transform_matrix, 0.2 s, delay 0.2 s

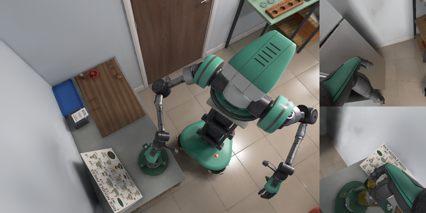R 547 -165 278, 0 0 -100, 100 3 0, 18, tips 11 30 124, 25 61 125, 7 65 125, -10 43 56, -22 42 51. L 225 441 121, -1 -1 -100, -98 -18 1, 96, tips 15 12 123, 21 -101 126, 4 -106 126, -13 -107 122, -28 -104 102. Base. Camera 646 48 1609, -27 -29 -92, -64 77 -5
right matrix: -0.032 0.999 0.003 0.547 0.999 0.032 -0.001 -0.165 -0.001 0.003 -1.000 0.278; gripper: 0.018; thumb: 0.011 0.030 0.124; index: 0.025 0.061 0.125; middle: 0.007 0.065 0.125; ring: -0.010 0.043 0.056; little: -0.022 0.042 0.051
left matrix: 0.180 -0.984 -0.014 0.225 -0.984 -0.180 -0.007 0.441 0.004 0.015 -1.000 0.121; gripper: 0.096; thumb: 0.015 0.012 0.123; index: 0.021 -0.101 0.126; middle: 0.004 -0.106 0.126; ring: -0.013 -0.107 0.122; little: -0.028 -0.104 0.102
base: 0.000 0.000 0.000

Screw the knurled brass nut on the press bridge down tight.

right matrix: 0.058 0.998 0.001 0.548 0.998 -0.058 -0.004 -0.166 -0.004 0.001 -1.000 0.278; gripper: 0.003; thumb: 0.020 0.059 0.112; index: 0.021 0.046 0.119; middle: 0.005 0.050 0.118; ring: -0.010 0.043 0.055; little: -0.021 0.041 0.051
left matrix: 0.180 -0.984 -0.014 0.226 -0.984 -0.180 -0.007 0.441 0.004 0.015 -1.000 0.121; index: 0.021 -0.105 0.125
